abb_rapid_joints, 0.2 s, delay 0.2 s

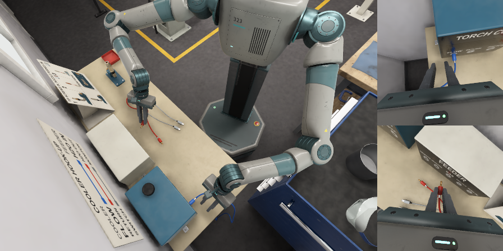R joints 51 69 -69 126 -130 73 51, 537 -369 950, 38 0 -92, 13 -99 6, 15. L joints 54 24 -60 85 -138 74 30, 761 102 918, 44 -17 -88, -36 -93 0, 29. Torso joints 821. Base. Camera 819 123 1862, -35 -26 -90, -45 89 -7
T_ROB_R: MoveAbsJ [51.3,68.7,-69.4,126.3,-129.8,73.1,51.5], vmax, fine, tool0;
T_ROB_R: g_MoveTo 15.2;
T_ROB_L: MoveAbsJ [54.3,23.7,-59.9,85.0,-137.6,74.3,29.8], vmax, fine, tool0;
T_ROB_L: g_MoveTo 28.6;
Set_torso [821.2];
Set_base [0.0,0.0,0.0];

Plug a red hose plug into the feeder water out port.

T_ROB_R: MoveAbsJ [46.1,68.2,-69.4,118.4,-133.6,70.9,66.4], vmax, fine, tool0;
T_ROB_R: g_MoveTo 0.0;
Set_base [-0.1,0.0,0.0];
